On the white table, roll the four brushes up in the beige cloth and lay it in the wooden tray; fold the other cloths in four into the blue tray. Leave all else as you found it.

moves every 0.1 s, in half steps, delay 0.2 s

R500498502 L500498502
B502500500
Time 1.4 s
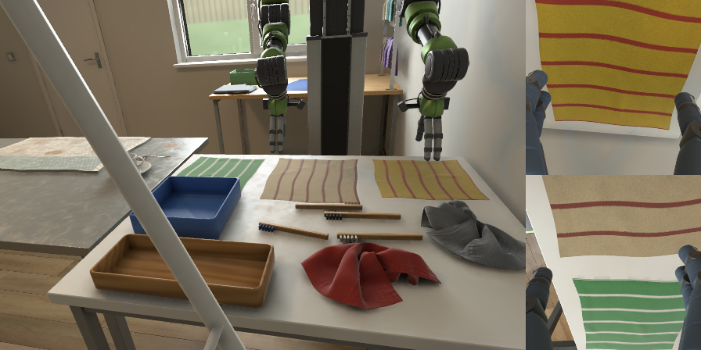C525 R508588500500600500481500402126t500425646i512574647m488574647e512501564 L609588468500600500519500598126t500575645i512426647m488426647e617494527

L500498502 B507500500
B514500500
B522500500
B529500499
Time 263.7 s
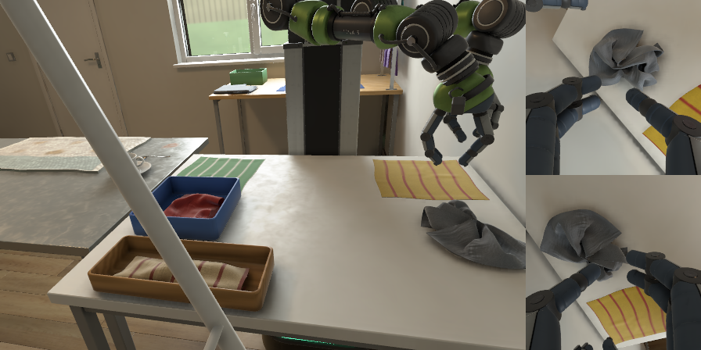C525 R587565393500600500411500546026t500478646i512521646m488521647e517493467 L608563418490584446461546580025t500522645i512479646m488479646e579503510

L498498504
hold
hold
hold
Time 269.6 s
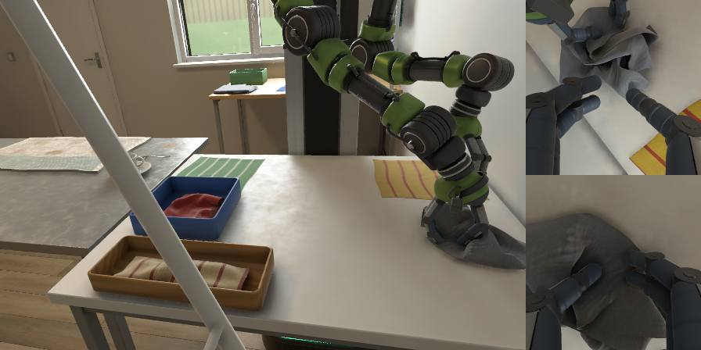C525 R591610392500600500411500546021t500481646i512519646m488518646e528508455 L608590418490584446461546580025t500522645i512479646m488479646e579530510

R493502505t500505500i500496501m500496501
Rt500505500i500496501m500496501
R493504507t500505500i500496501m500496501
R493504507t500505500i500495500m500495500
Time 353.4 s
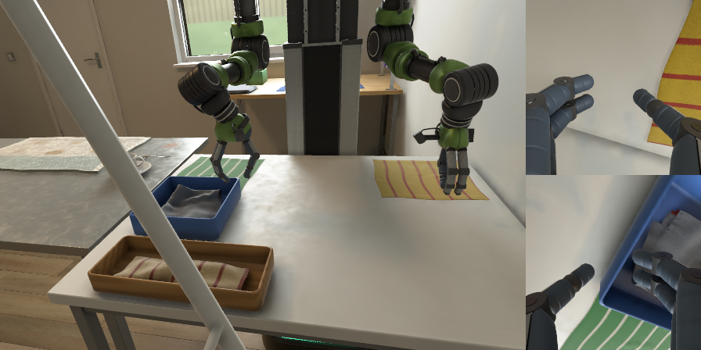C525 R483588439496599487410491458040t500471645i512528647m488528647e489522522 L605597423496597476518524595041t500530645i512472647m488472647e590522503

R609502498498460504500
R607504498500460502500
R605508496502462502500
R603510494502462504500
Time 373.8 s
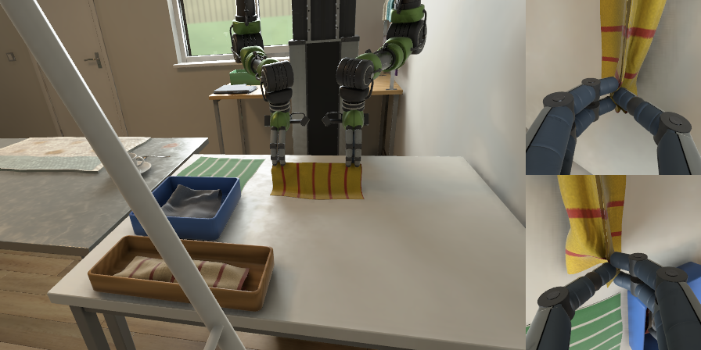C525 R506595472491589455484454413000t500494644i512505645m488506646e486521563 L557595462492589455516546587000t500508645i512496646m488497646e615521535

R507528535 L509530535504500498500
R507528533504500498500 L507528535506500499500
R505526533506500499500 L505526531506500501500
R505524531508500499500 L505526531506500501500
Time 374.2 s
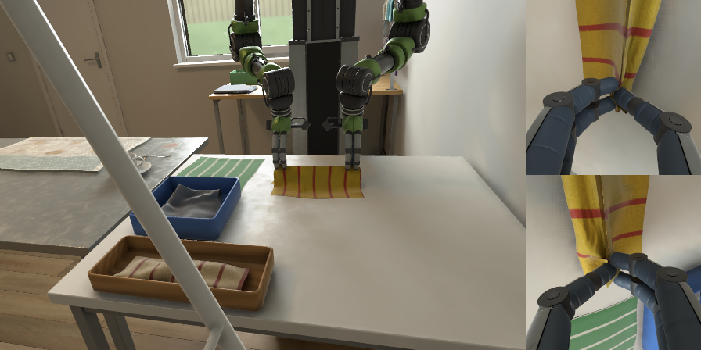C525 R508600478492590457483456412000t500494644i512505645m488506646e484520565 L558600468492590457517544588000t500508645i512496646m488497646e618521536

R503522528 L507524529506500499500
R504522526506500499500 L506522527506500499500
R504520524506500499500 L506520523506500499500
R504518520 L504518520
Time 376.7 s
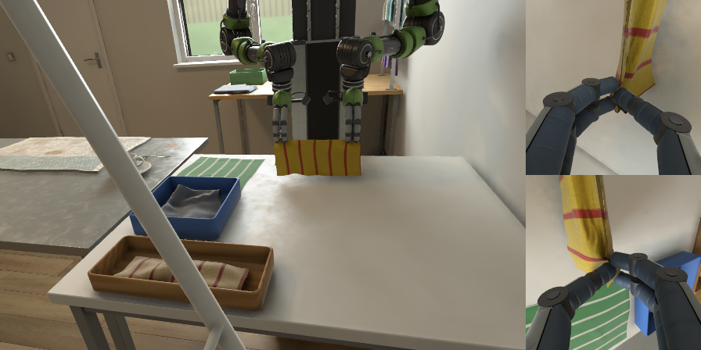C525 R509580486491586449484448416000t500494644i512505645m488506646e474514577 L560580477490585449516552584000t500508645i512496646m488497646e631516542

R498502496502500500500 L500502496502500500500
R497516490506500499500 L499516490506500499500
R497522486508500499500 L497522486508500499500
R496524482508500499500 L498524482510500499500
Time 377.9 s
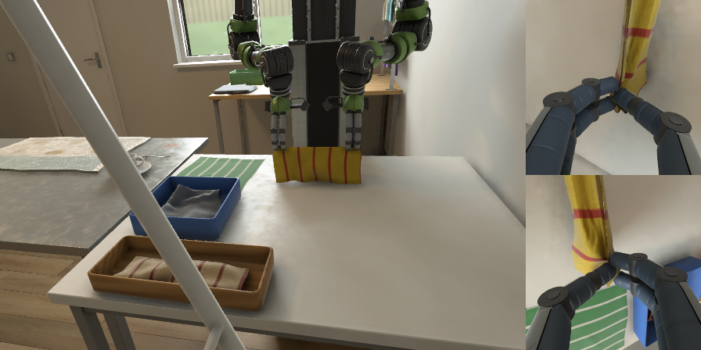C525 R508585477493590458483457411000t500494644i512505645m488506646e484520567 L558586467491590458517543589000t500508645i512496646m488497646e618520538

R490510453508500499500 L491510451508500499500
R491510451508500499500 L492512453508500497500
R492514453510500499500 L492514455508500497500
R492516455510500499500 L492516457510500497500
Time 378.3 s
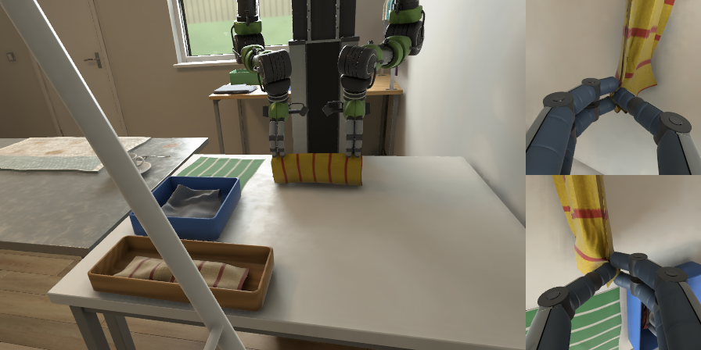C525 R506587468494593463483462409000t500494644i512505645m488506646e488522557 L556587459492593463517538591000t500508645i512496646m488497646e610522531

R492520459512500499500 L492520457510500497500
R492522461512500497500 L492522459512500497500
R494526461512500497500 L494524461512500497500
R494528461512500497500 L494526461512500497500
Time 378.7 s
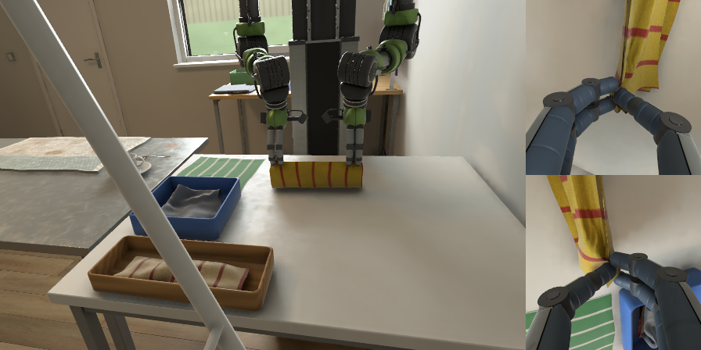C525 R505591461495595469483469407000t500494644i512505645m488506646e491524546 L555591451494595469518532593000t500508645i512496646m488497646e604524523

R493528463512500499500 L493528463512500497500
R493528465512500499500 L493528465512500499500
R493528465510500499500 L493528465510500499500
R493528467510500497500 L493528467510500499500
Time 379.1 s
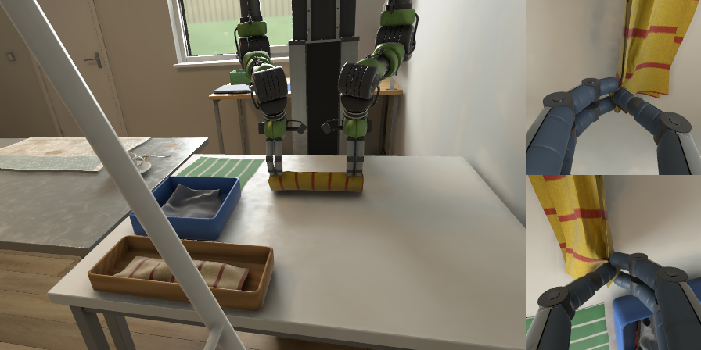C525 R503596454496597476482476405000t500494644i512505645m488506646e493524535 L554596445495597476518524595000t500508645i512496646m488497646e598524514

R495526467510500497500 L495526467510500497500
R495524469512500497500 L495524469510500497500
R495522471512500499500 L495524469510500497500
R494522473510500499500 L495522471510500497500
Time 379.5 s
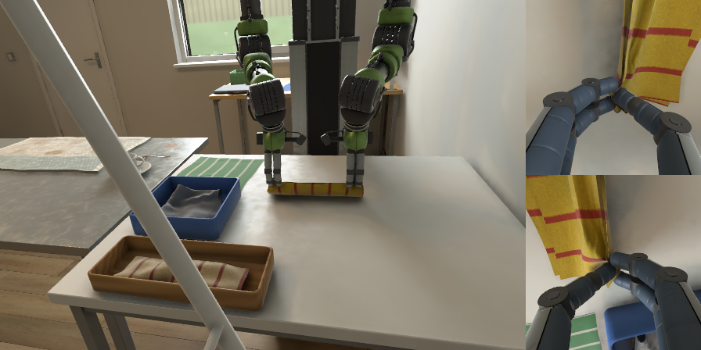C525 R502601448497599483482483403000t500494644i512505645m488506646e493523525 L553601439496598483519518597000t500508645i512496646m488497646e593522505

R496522476510500499500 L496520476510500499500
R496520476508500499500 L496518478510500499500
R496516480508500499500 L496518480508500499500
R496514482508500499500 L496516482508500499500
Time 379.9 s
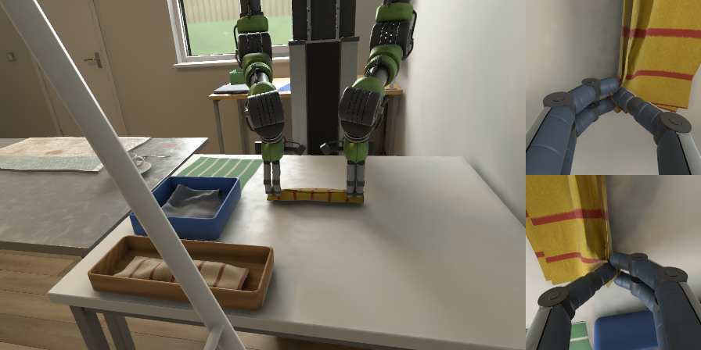C525 R502605444498599489482489402000t500494644i512506645m488507646e494520515 L552605434497599489519511598000t500508645i512496646m488497646e588520496

R497512486506500499500 L497512486506500499500
L499506492
R500502498 L500502496
R500500502
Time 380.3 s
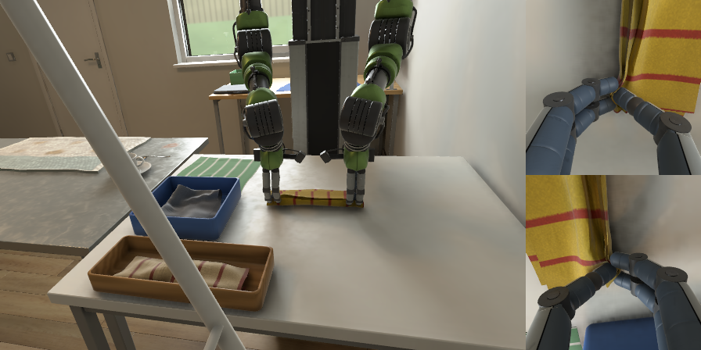C525 R501607441499600493482493402000t500494644i512506645m488507646e494518508 L551607431498600493519507598000t500508645i512496646m488497646e585518489

hold
hold
hold
R500498500t500517490i500487494m500486493 L500498500t500480489i500515492m500514492
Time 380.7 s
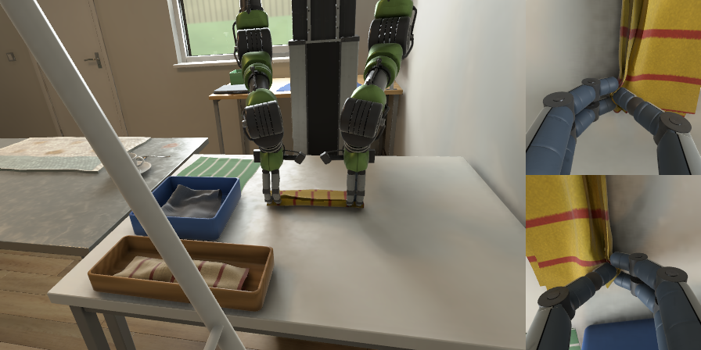C525 R501608441499600493482493402000t500494644i512506645m488507646e494518507 L551607431498600493519507598000t500508645i512496646m488497646e585518489

R500496498t500501497i500502498m500501498 L500496500t500496496i500500497m500499498
R500494498t500483501i500518501m500517501 L500494500498500500500t500514500i500482500m500482500
R500492498498500500500t500475502i500522501m500522501 L500492500t500521501i500480500m500480501
R500492500t500476503i500522502m500522502 L500492500t500522502i500478501m500477501
R500490500496502502500t500487501i500512501m500512501 L500492498498500500500t500511501i500487501m500487501
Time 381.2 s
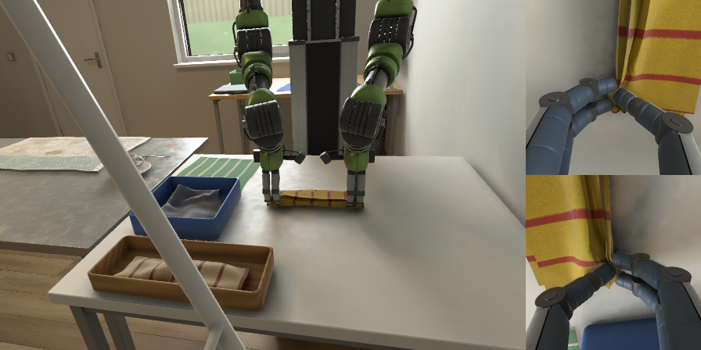C525 R501607440499600493482493402011t500486644i512514645m488514646e494518507 L551607431498600493519507598009t500514644i512488645m488488645e585518489

R500482500494506501500t500496500m500505500 L500488498496500500500i500494501
R500472498492510501500m500501500 L500484498494500499500m500499500
R502462498490514499500 L502480500494500501500
R504458500490518499500 L502476498492500501500
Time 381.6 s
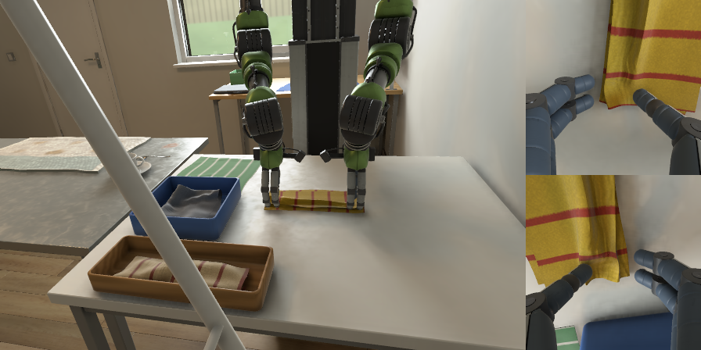C525 R501605440498600491480491402044t500469646i512530647m488530647e494519510 L551606430499600491519509598041t500530645i512472647m488472647e586518491

R504464502490520499500 L504474498492500503500
R506474501492524499500 L504474498490500501500
R506484501496526500500 L506474501490500501500
R508488499498528498500 L506476501490500501500
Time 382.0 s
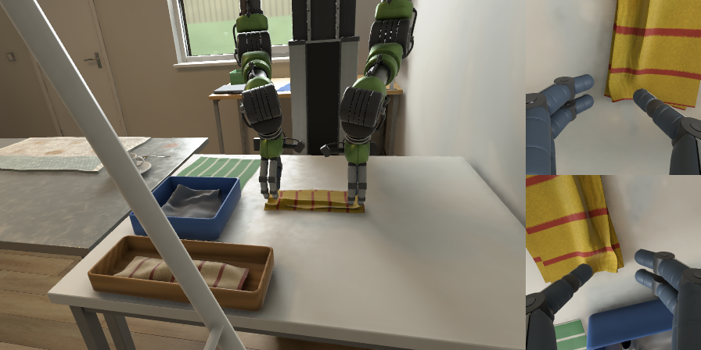C525 R501599440497599485470485406044t500469646i512530647m488530647e493521516 L551602430497599487519514597041t500530645i512472647m488472646e588520494

R510492501502530496500 L508482501490500503500
R512492501502534496500 L508486499
R514492503502536496500 L512490501494500501500
R514492503502536496500 L512490503
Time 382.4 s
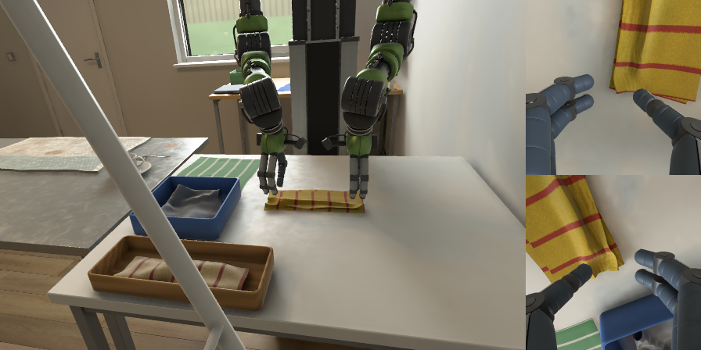C525 R503597439496599485454485412044t500469646i512530647m488530647e493521517 L552598429496598481519519596041t500530645i512472647m488472646e590521498

R516494503502536496500 L515492507496500500500
R518494504502538496500 L517492510496500500500
R520494506502538496500 L521492512496500502500
R520494506502538496500 L523492512496500502500
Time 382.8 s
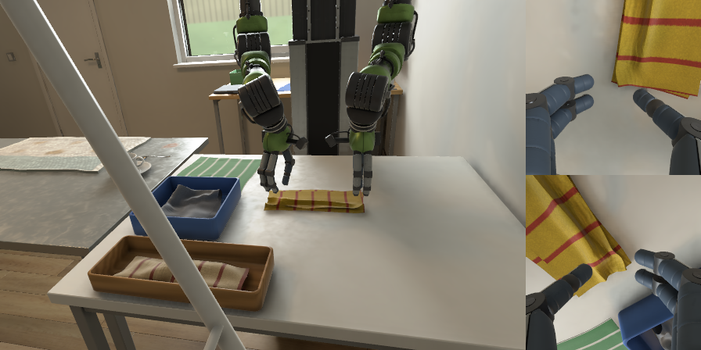C525 R505596439495599488436487424044t500469646i512530647m488530647e493521518 L555597430496598479518522596041t500530645i512472647m488472646e592522501

R521494508503540494500 L527494517
R523494508503540494500 L527494517496500500500
R527496511505540494500 L530494521
R527494509502538496500 L532494521496500500500
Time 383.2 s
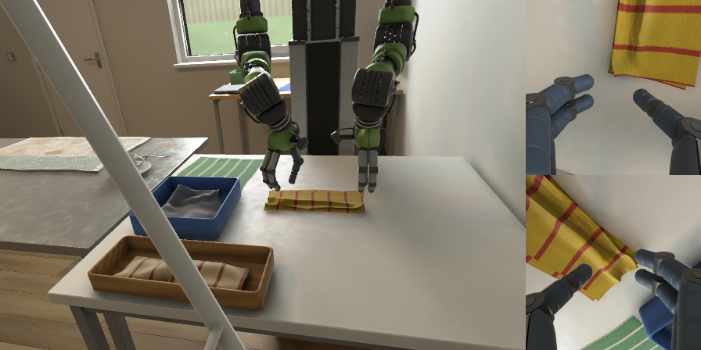C525 R508595440495599491420491441044t500469646i512530647m488530647e493522520 L558596432495597477518524595041t500530645i512472647m488472646e594523506

R529496511502538496500 L536494523
R529496513502538496500 L536496525496500502500
R531496513502538496500 L537496530
R531498513502538496500 L537496530496500502500
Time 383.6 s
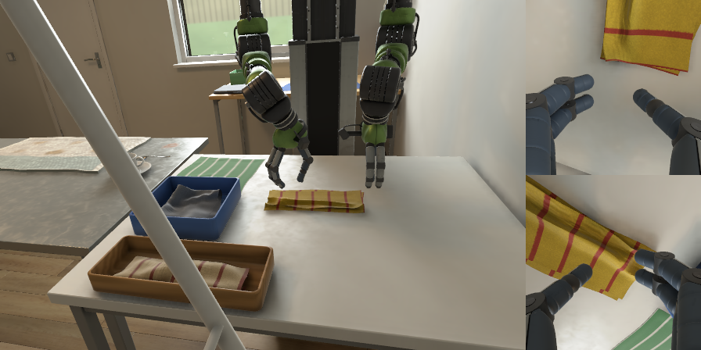C525 R513594442495600494408493461044t500469646i512530647m488530647e493522524 L564595435495597475518526595041t500530645i512472647m488472646e598524512

R531498513502536496500 L539496530
R531498515502536496500 L539498530496500500500
R531498515502534496500 L539498530
R531498515502532496500 L539498532
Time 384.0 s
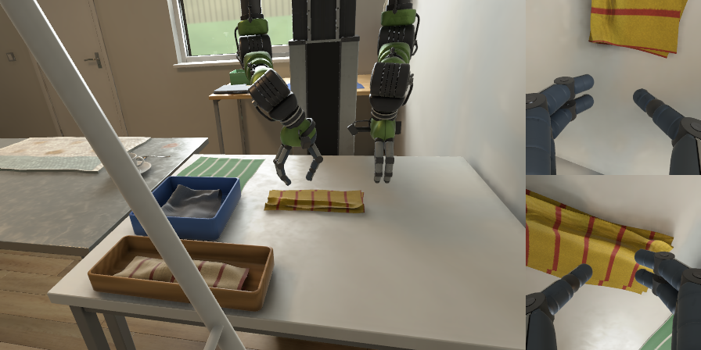C525 R518594444496600497402496482044t500469646i512530647m488530647e494523528 L571594440494596473518528594041t500530645i512472647m488472646e601524519

R529498515502530496500 L537498532498500500500
R529498515502528496500 L537498530
R527498515500524496500 L534498527496500500500
R525500514500522496500 L532498527
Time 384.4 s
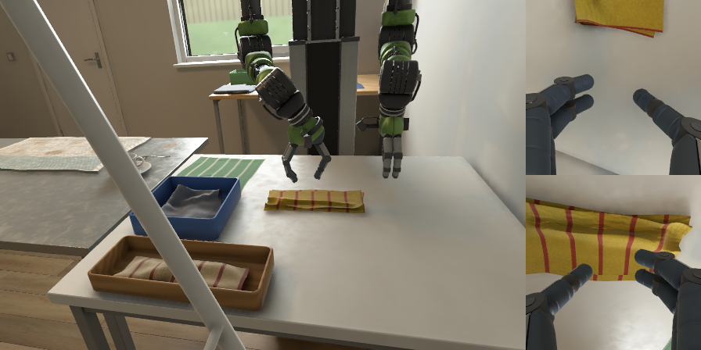C525 R524594446498600499400498501044t500469646i512530647m488530647e494523531 L577594445494596472518529594041t500530645i512472647m488472646e603523526

R523500512500520498500 L528498525
R521498512502518498500 L526500523
R513498507500512498500 L517500514
R508498505500506498500
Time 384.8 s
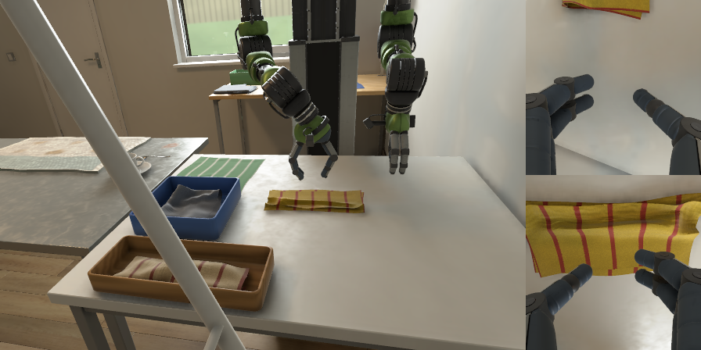C525 R528594448500600500401500515044t500469646i512530647m488530647e493524534 L583594449494595470518530594041t500530645i512472647m488472646e604523532

R502500502
L500498502
hold
hold
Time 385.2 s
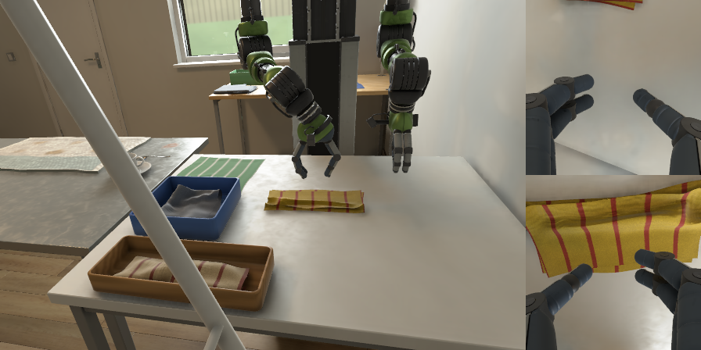C525 R530594449500600500402500519044t500469646i512530647m488530647e493524535 L584594450494595470518530594041t500530645i512472647m488472646e604523533

hold
R498506502t500496500i500504500m500504500
R498514500t500491500i500509500m500509500
R496522498
R496526496
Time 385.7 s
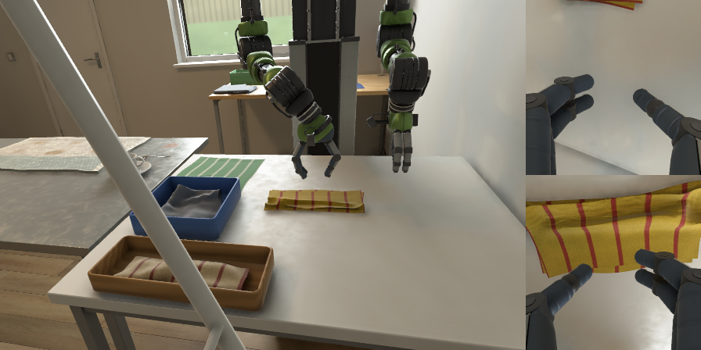C525 R529595449500600500402500519048t500467646i512532647m488532647e493524535 L584594450495595470518530594041t500530645i512472647m488472646e604523533

R496530498
R496532498500500502500
R498534498
R498534496
